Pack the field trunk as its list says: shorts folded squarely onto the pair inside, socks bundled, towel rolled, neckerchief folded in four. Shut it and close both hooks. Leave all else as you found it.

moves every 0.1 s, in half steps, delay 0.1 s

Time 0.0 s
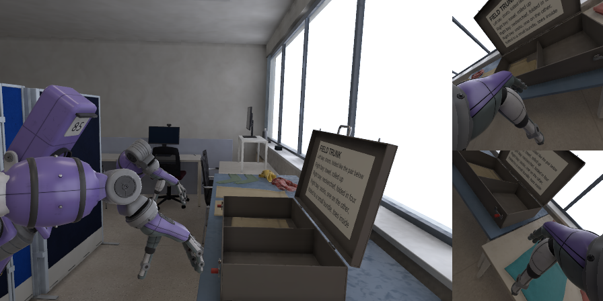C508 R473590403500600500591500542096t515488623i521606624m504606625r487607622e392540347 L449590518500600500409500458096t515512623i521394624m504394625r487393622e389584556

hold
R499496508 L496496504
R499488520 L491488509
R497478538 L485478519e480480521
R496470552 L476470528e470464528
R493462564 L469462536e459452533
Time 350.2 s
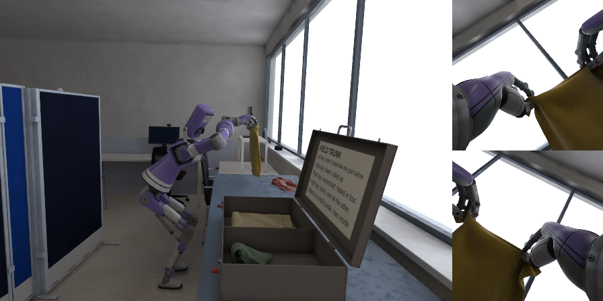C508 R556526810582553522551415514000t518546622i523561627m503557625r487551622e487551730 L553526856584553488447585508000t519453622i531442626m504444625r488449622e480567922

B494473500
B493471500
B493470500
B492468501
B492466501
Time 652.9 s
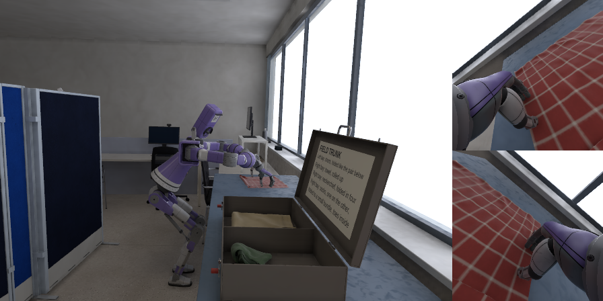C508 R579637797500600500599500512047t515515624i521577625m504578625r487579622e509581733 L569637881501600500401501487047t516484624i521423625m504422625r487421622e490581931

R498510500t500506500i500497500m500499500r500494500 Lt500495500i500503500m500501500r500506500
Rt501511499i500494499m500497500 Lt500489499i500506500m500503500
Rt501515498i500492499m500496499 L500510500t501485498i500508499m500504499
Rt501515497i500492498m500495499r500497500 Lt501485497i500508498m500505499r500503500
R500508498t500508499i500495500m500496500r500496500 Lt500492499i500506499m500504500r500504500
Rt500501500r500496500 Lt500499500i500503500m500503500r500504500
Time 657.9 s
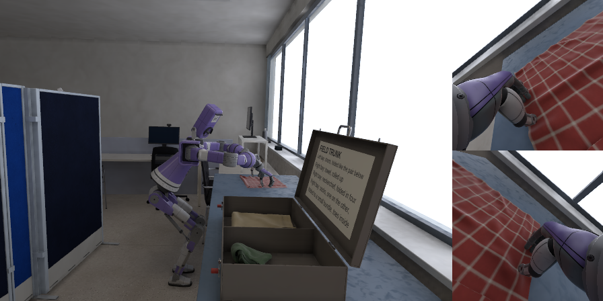C508 R579637796499600500599501512037t516521624i521574625m504574625r487574622e509581733 L568637881499600500401499487039t515480624i521426625m504427625r487426622e490581931

R496504500500500506500t500496500i500504500m500505500r500503500 L496504500499500508500i500496500m500495500r500497500
R496504500500500506500t500496500i500505500m500505500r500503500 L496504500499500508500t500502500i500495500m500494500r500496500
R496504500t500496500i500506500m500506501r500504500 L494504500500500506500t500502500i500495500m500494500r500496500
R496504500498500504500t500496500i500506500m500506501r500504500 Lt500503500i500495500m500494501r500496500
R496504500t500496500i500506500m500507501r500504500 L496506500500500504500t500503500i500494500m500494501r500496500
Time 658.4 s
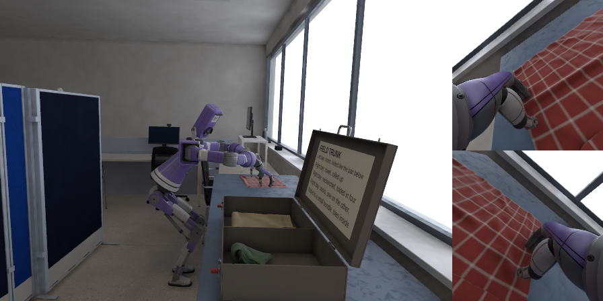C508 R577637796495600500599505512050t515515624i521579625m504580625r487579622e510580734 L567637881495600499401495487050t515485624i521420625m504420625r487421622e491581931

R496504498500500502500t500497500i500505500m500507501r500503500 L494504500t500504500i500494500m500494501r500496500
R494504498t500497500i500506500m500508500r500503500 L494506500t500504500i500493500m500493500r500496500
Rt500496500i500503500m500508500r500503500 L496506500t500504500m500494500
R496504500t500496500m500508500r500504500 L496504500t500504500i501495500m499493500r500497500
R494504500i500499500m500506501 L494504500
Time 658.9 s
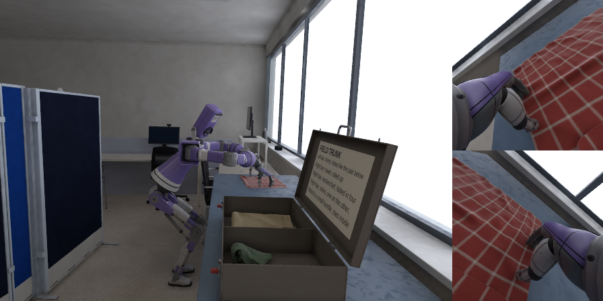C508 R576637796494600499599506512063t515510624i521588625m504587625r487584622e509580733 L566637880494600499401494487062t515490624i521413625m504414625r487415622e490581931

R492504497m500504501 L492504499m499496501
R492504497m500502501 L492506499m500498501
R492506499m500500501 L492506499i500501500
R492506499m499498501 L490506499i499503500m500502501
R490506497m500496501 L488506499m500503501
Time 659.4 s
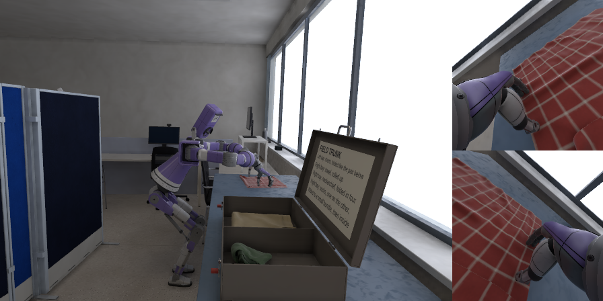C508 R574637796495600499599505512068t515507624i521587625m504593625r487587622e508580732 L564637880494600499401494487070t514493624i522409625m504408625r487413622e490581932

R490504497m500494501 L488506499i500503500m500504501
R490504497m500494501 L488504499m500505501
R490506499m500494500 L490506499m501505501
R490506499 L490506499m501505501
R490504499m500497500 L488506497
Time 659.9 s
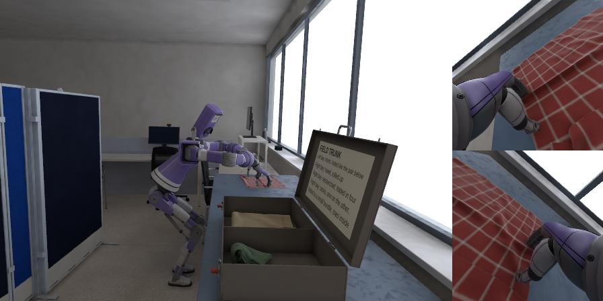C508 R572637796495600499599505512066t515507624i521587625m504588626r487587622e508580731 L561636880494600499401494487066t514493624i521413625m504412626r487413622e488581933

R490504497 L488506497m500503500
R490504497 L490504499
R490504497 L490504499
R490504499 L490504499
R490504499m501500500 L488506499m499500500
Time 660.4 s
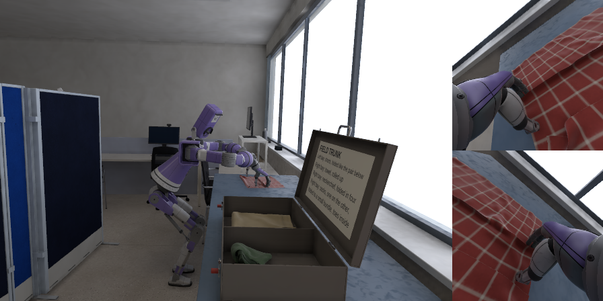C508 R570637795495600499599505512064t515507624i521587625m504586625r487587622e507580729 L559637879494600499401494487064t514493624i521413625m504415625r487413622e487581933

R492504499 L490504499m500499500
L494504500
R498504500
Rm500501500
Lm500499501
Rt500501500i500499500m499500500r500496500 Li500501500m500500501r500502500
R500504500t500506500i500496500m500498500r500493500 L500506500500500500500t501495500i499504500m500501500r500506500
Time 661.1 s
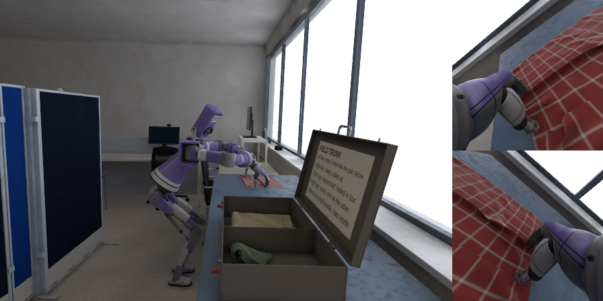C508 R569637795494600499599506512065t515507624i521587625m504586625r487587622e506580729 L557637879494600499401494487065t514493624i521413625m504414625r487413622e486581934

R502504500500500500500t500504500m500497500r500497500 L502506500t501497500i500504500m500503500r500503500
R504504500t500503500m500499500r500496500 L502506500500500498500i500502500m500501500r500505500
R504504502500500498500r500499500 L502504500i500501500r500501500
Rm500500501r500498500 L502504500m500500501r500502500
R504502500t500505500i500497500m500499501r500497500 L504504500500500500500t500496500i500503500m500501500r500503500
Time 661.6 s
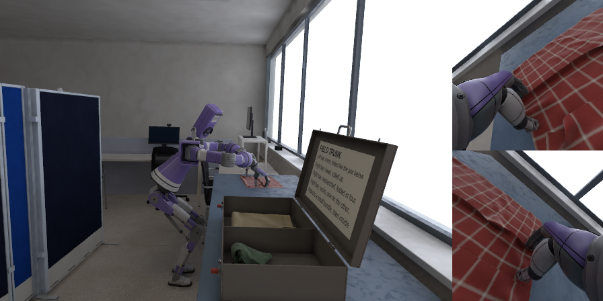C508 R569637796496600499599504512058t515511624i521583625m504584625r487581622e506580729 L558637879495600500401495487059t515490625i521417625m504416625r487419622e486581934

R504502500500500500500t500509499i500494500m500497500 L504504500500500498500t500497500i500504500m500503500r500502500
R504502500500500498500t500510499i500494500r500497500 L504504500t500495500i500505500m500505500r500503500
R504502500t500501500i500498500m500497500 L504504502500500498500t500496500i500505501
R504502500500500498500t500501501i500496501m500496501r500497500 L504504500t500496500i500505501m500504501r500504500
R504502500m500496501 L502504500500500498500t500496500i500504500m500504500
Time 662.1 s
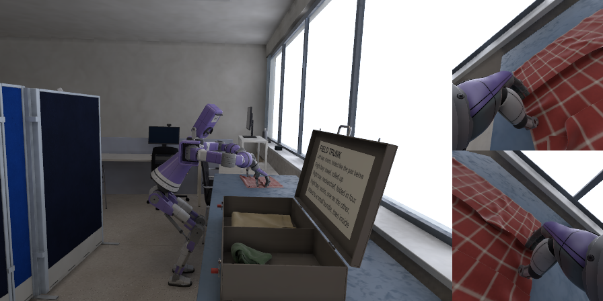C508 R570637796497600499599503512045t515519624i521578625m504580625r487578622e507581729 L559637880498600500401498487048t515485625i521422626m504421625r487422622e486581934

R504502500502500498500t500503500i500495500m500496500r500496500 L504504500t499496500i500505500m500505500r500504500
R504504500m500495500 Lt499496500m500505500
R504504500500500498500t500504500i500496500m500495500r500496500 L504504500500500498500i500503500m500501500r500505499
R504502500i500497500m500495500 Lt501491499i500506499m500502500r500506500
R504502500t500504500i500496500m500495500r500496500 L504504500t501486497i500509498m500504499r500506500
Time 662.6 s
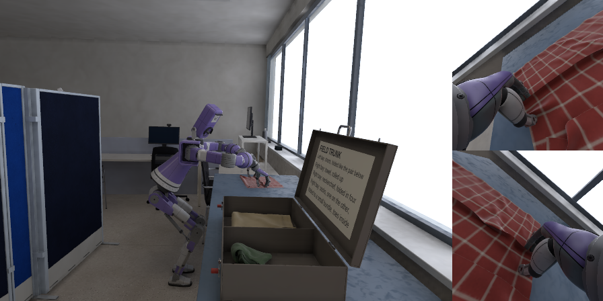C508 R571637796499600500599501512036t515522624i521572626m504573625r487572622e506581729 L560637880500600500401500487038t515480625i521428626m504427625r487428622e486582934

R504502500500500500500t500501500m500499500r500494500 L504504500500500500500
R504502500t500507499i500495499m500498500r500494500 L504502500t500491498i500506499m500504499r500504500
R504502500t501511497i500493498m500497499r500495500 L504502500i500504500m500503500
R504502500t501513497i500492498 Lt500497500i500503500m500503500r500503500
R504502500m500497499r500498500 L504500500t500497500i500503500m500503500r500503500
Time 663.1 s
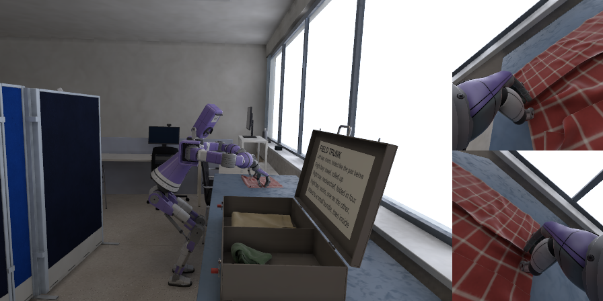C508 R572637796499600500599501512020t516531623i521564624m504568625r487565622e507581729 L561637880500600500401500487015t516465622i521438624m504432624r487435622e487582934

R504500500i500497500m500498500r500498500 L504500500t500496499i500503499m500503500r500503500
R504500502t500503500i500498500m500498500r500498500 L506500500i500503499m500503500r500503500
R506500502i500498500m500498500r500498500 L506500502t500497499i500503499m500503500r500503500
Rt500503500i500497500m500497500r500498500 Li500502500
R504500500i500497500r500497500 L504500500t500498500
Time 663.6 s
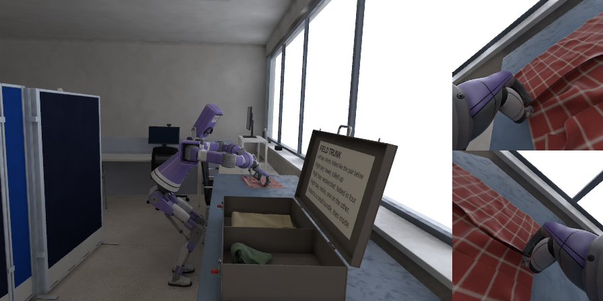C508 R574638796499600500599501512008t516538622i521559624m504565624r487562622e507582730 L562637880500600500401500487006t516461621i521442623m504437624r487440622e487582933

R506500500t500503499m500497500 L506500500i500502500m500501500r500501500
R506500500t500503499i500497499m500497500r500497500 L506500500t500498500m500502500r500501500
R504500500 Lr500502500
R502496500t500502500i500498500r500498500 L502498500t500498500i500502500m500502500
R500488500i500498500m500499500 L500490500r500502500
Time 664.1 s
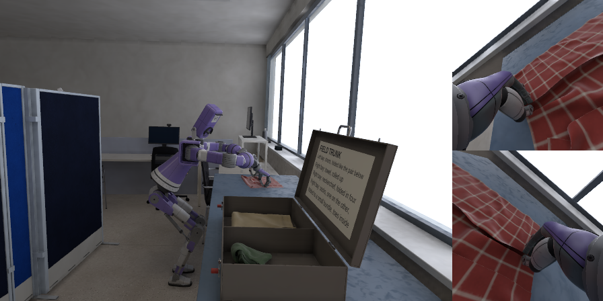C508 R575638796499600500599501512002t516541621i521556623m504561624r487558622e508582731 L563637880500600500401500487002t516459621i521444623m504439624r487442622e488582933

R500480500t500502500r500499500 L500480500t500498500
R500474500t500503499i500497499m500498500r500498500 L500472500i500503500m500502500r500502500
R500472500 L500470500t500497499
R500482500t500504499i500496499 L500482500m500502500r500502500
Rm500499500r500499500 Lt500496499i499504499m500502500r500502500
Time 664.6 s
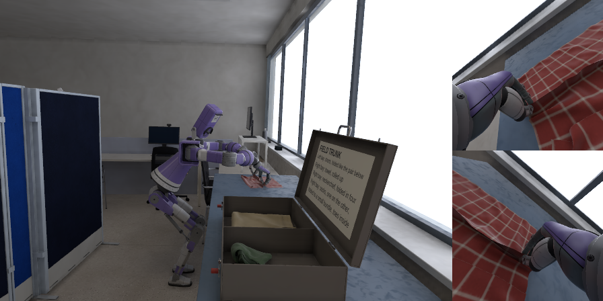C508 R575632796500600500599500512000t516542621i521556624m504559624r487556622e508580730 L563632880500600500401500487000t516459622i521445624m504442624r487444622e487580933

R500500500
Rm500499500r500499500 Lt501496499
Rt500504499i499495499m500499500 Lt501495499i500505499m500501500r500501500
Rr500499500
Rt500505499m500499500 Lm500502500r500501500
Rt500506498i500495498m500499500r500498500 Lt501494498i500506498r500502500
Ri500494498m500498500 Lm500502500
Rt500506498 Lt501493498
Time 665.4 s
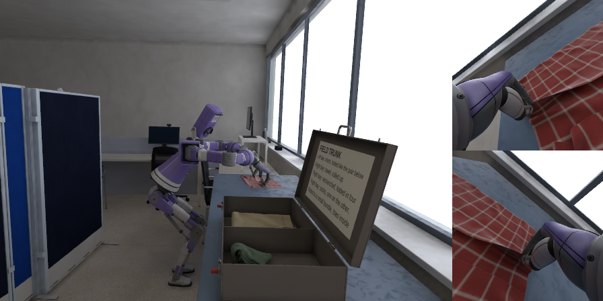C508 R575632796499600500599501512000t516542622i521555625m504557624r487553622e508579730 L563632880500600500401500487000t515458622i521446625m504444624r487448622e488580933

Li499506498m500502499
Rr500499500 Lr500501500
Rt500507498 Li499507498
Rm500499500
R500498500i500493498 Lt502492497m500502499
R502492498t500508497i500492498r500499500 L502492498t502491497i499508497r500501500
R502482496500500498500t500509497m500499500 L504482496500502498500
R505470492500502496500i499491497e495480492 L508468495m500502500
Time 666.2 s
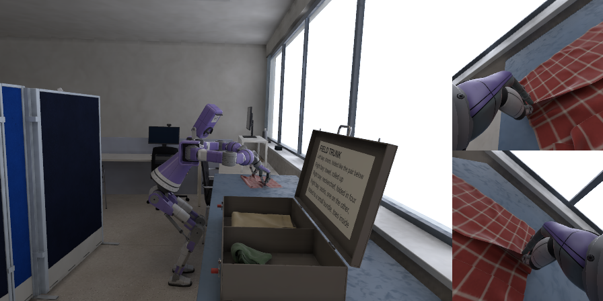C508 R575630796500600500599500512000t516543623i521555625m504554624r487551622e508579730 L564630880500600500401500487000t514458623i521446625m504446624r487450622e488580933

R505460490500502496500m500498500r500499500 L511460491500502496500e506480496
R507450488500502496500 L513450489500502496500
R509446487500502496500t501510496m500498499r500499500 L515446487500504496500t502490497m500503499
R509444485500502496500 L517444487500504496500
R509444485500502496500 L517444487500502496500i500509497r500501500
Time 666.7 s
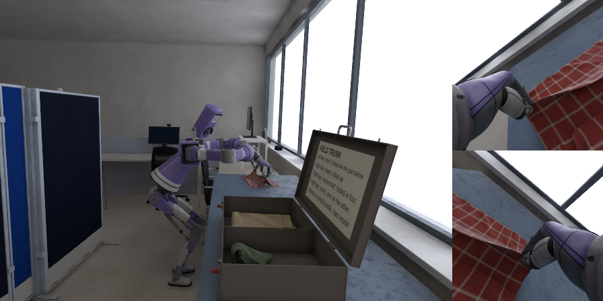C508 R577619793504600500599496511000t515543623i521555626m504554624r487550622e506574729 L567618877504600500401503489000t514458623i521446625m504446625r487450622e490576932

R509448483500502496500 L517446483500502496500
R512448479500504496500e491476491 L520448479500504496500t502490496
R514450473500504496500e491478491 L524452476500504496500
R514454469500504496500e491478491 L526454472500504494500
R514460467500504496500 L526460468500504494500
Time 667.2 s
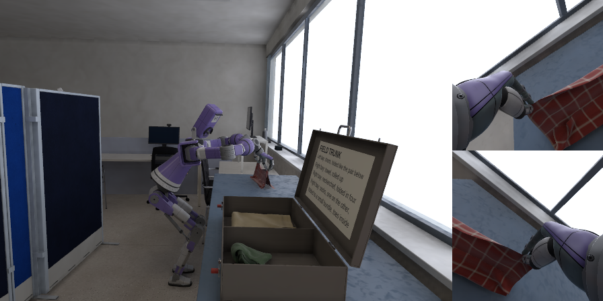C508 R580605787507600501599493508000t515543623i521555626m504554624r487550622e504568727 L572605872507600500401507492000t515458623i522446626m504447624r487451622e494571927

R515460463500504496500 L529460466500504496500
R517464461500504496500 L529464464500504496500
R517466459500504496500 L531466462500504496500
R517466461500504496500 L531468460500504494500
R517466461498506496500 L531468462500504494500e523478464
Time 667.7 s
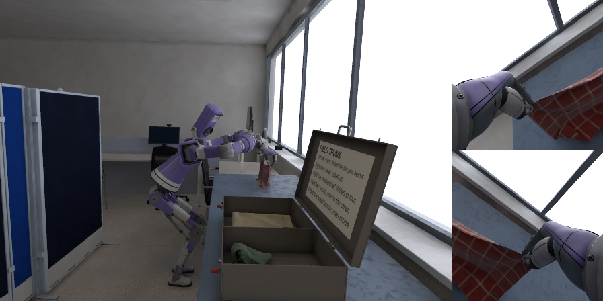C508 R584595777511599501599489504000t515543623i521555626m504554624r487550622e502565724 L580595863511599500401511496000t515458623i522446626m504447624r487451622e501566919

R515470465498506496500 L527470466500504496500
R512476469500504496500 L522474472500504498500
R510482477 L516482479500502498500
R507486484 L511488485
R502494494500500498500 L507494492500500498500
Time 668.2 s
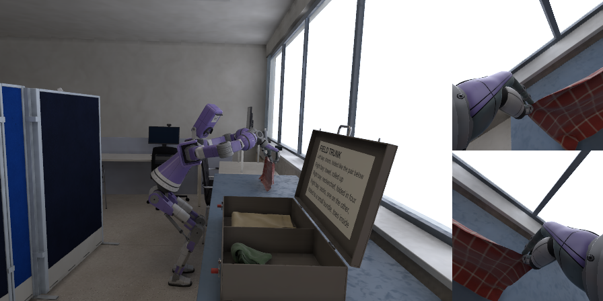C508 R588588769513599500599487501000t515543623i521555626m504554624r487550622e500563723 L586588855513599500401513499000t515458623i522446626m504447624r487451622e507562911

R500498498
hold
hold
hold
hold
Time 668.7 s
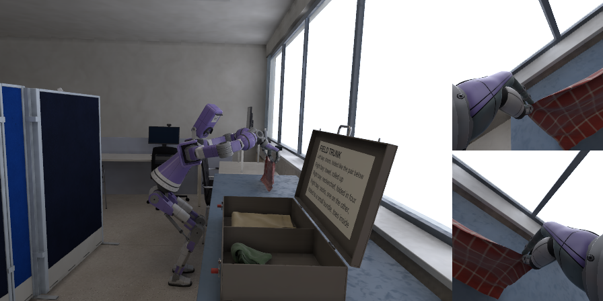C508 R588588769514599500599486501000t515543623i521555626m504554624r487550622e500563722 L587588854514599500401514499000t515458623i522446626m504447624r487451622e507562909

hold
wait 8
R490500499500500502500 L490500499500500502500
R480500501500500504500 L480500501
R466498500500500506500 L468498502500500504500
R458498499500500506500 L458498501500502506500
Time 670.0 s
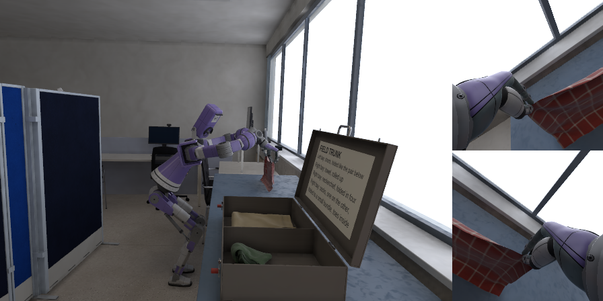C508 R586588769513599500599487501000t515543623i521555626m504554624r487550622e499563722 L585588854513599500401513499000t515458623i522446626m504447624r487451622e507562910

R450498498499500508500e476490478 L448498498499500508500
R444500498499500508500 L442498498499500510500
R442498498499502508500 L442498500501500510500
R442500498499500510500 L444498502501500510500e483488519
R444498498501500510500 L444498500499500508500
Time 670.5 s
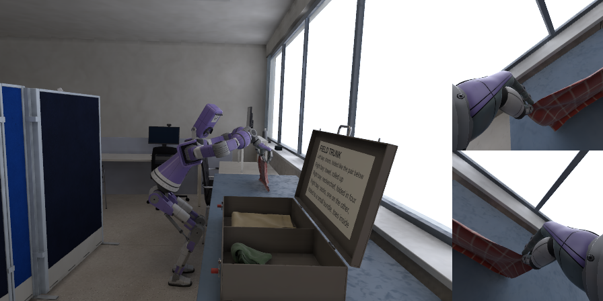C508 R572588768507600500600493501000t515543623i521555626m504554624r487550622e493562716 L571588854507600500400507499000t515458623i522446626m504447624r487451622e503561916

R442498498501500510500 L442500500499500508500
R442500500499500510500 L442500500499500510500
R442502500499500512500 L444500500501500512500
R444502498499500512500 L444500500501500512500
R444500498499500512500 L442502498499500512500
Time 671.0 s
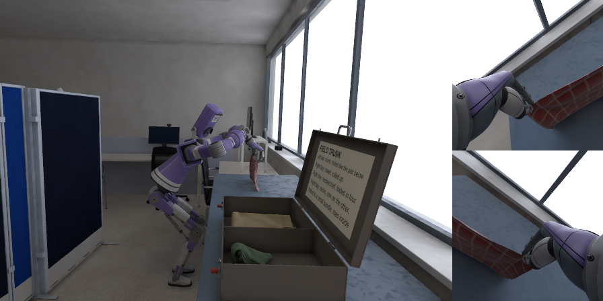C508 R556588768499600500600501501000t515543623i521555626m504554624r487550622e487562712 L555587854499600500400499499000t515458623i522446626m504447624r487451622e499560920

R444500500499500510500e479494486 L442502498499502510500e485492513
R442502500499500510500e477494486 L442502500501502512500
R442502498501500512500e477496486 L444502500501500512500
R444502500501500512500 L444502498499500512500
R450502500499500510500 L450500498499500510500
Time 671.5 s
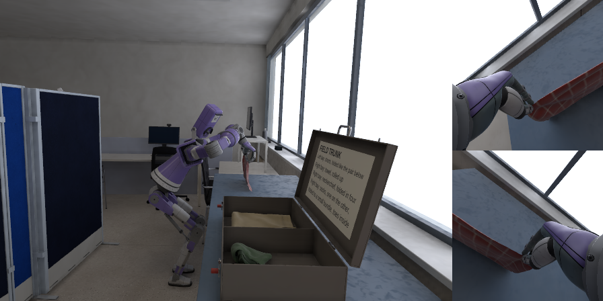C508 R540588768489599500599511501000t515543623i521555626m504554624r487550622e482561708 L540588854489599500401489499000t515458623i522446626m504447624r487451622e496558923

R458502499499500508500 L458502501499500508500
R470500498500500506500 L470502500500500506500
R480500501500500506500 L480500499
L490500499
R498500500 L496500500500500502500
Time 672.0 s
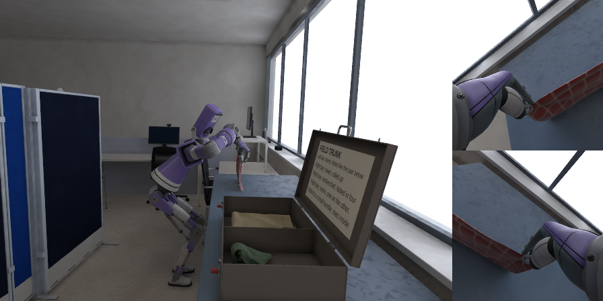C508 R530588768483599499599517500000t515543623i521555626m504554624r487550622e478561706 L529588854483599499401483499000t515458623i522446626m504447624r487451622e494558925

R500500500
hold
hold
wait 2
R504506500 L506506500
R510512499 L512512501
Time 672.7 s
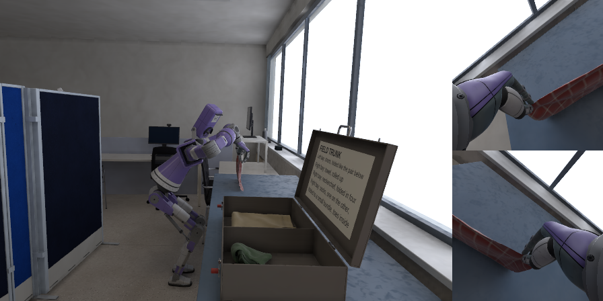C508 R530588768482598499598518500000t515543623i521555626m504554624r487550622e479561706 L529588854483598499402483499000t515458623i522446626m504447624r487451622e494558925

R518520499 L516520499
R522526500 L520526499502500500500
R524530500500500498500 L526530500
R528532500 L530532500
R530534500 L530534500
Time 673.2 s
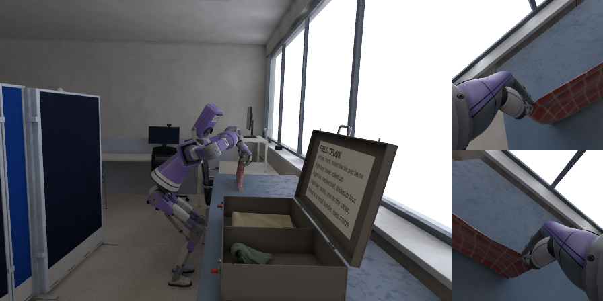C508 R535595768483598499598517501000t515543623i521555626m504554624r487550622e480564706 L535595854482598500402482499000t515458623i522446626m504447624r487451622e495561924

R532532502502498500500 L530532500e506508494
R532534500 L532532500
R532532498500500502500 L534530502500500500500
R532530500 L534532502500500502500
R534530502 L534532500500500502500
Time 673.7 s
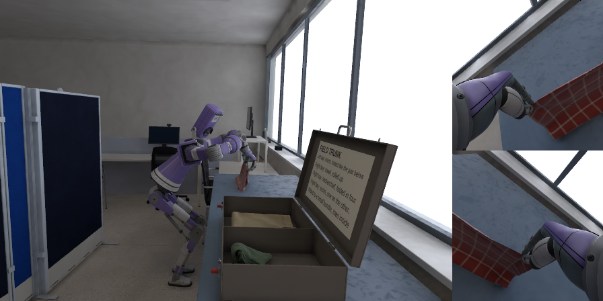C508 R544603768481598500598519501000t515543623i521555626m504554624r487550622e483567708 L543603854482598500402482499000t515458623i522446626m504447624r487451622e498564923

R534530500500500500500e515502511 L532530500
R532532500500500502500 L532530500500500502500
R532530500 L532530500
R534532500 L534532500
R534530500500500502500 L534532500500500500500
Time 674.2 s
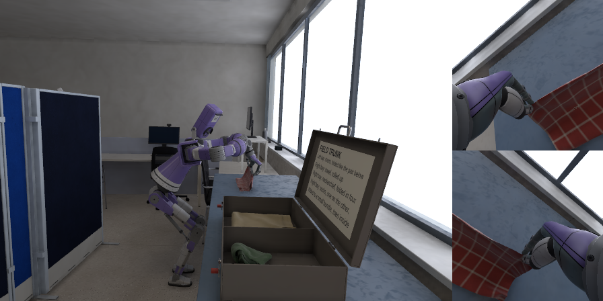C508 R552611768480598500598520501000t515543623i521555626m504554624r487550622e488569711 L552611854480598500402480499000t515458623i522446626m504447624r487451622e501569920

R534530500 L534530500500500502500
R534530500500500502500 L534530500
R534530500500502502500 L534530500500500504500
R534530500500502504500 L534530500
R534530498500500504500 L534528500500498504500
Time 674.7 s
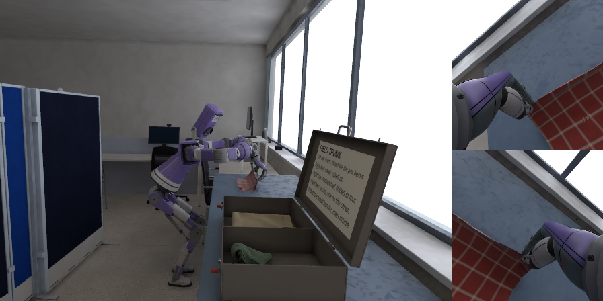C508 R561620768477597500597523501000t515543623i521555626m504554624r487550622e494572715 L561620854477597500403477499000t515458623i522446626m504447624r487451622e504573917

R534528500 L534530500e516506479
R536530501500500504500 L534530500500500504500
R536530501e522504524 L536528503500500504500
R536530501500500504500 L536530501500500504500
R534528500500500506500 L536528501500500506500
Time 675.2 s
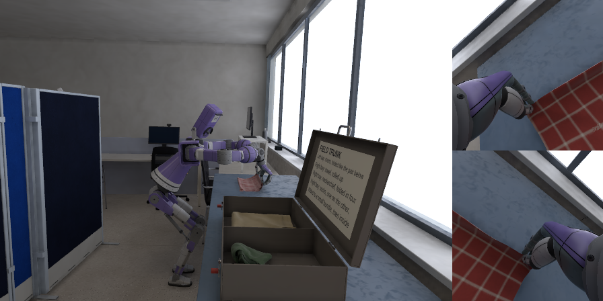C508 R571627768473596500596527501000t515543623i521555626m504554624r487550622e500574721 L570627855473596500404473499000t515458623i522446626m504447624r487451622e508575911

R534528500499500508500 L534528500500500506500
R534524500500500506500 L532524500500500506500
R528520500500500506500 L526520500500500506500
R520514501500500504500 L520514499500500504500
R514508501500500502500 L514510499500500502500
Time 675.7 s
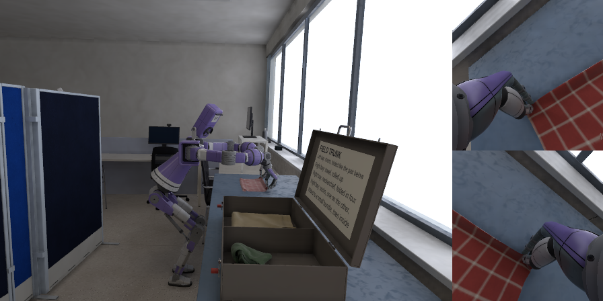C508 R579634768467594499594533501000t515543623i521555626m504554624r487550622e506577729 L578634854466594500406466499000t515458623i522446626m504447624r487451622e512579903

R506504500
L502502500
hold
hold
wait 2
R508500501500500498500t501508497 L508500501500500498500t501491497i499508497
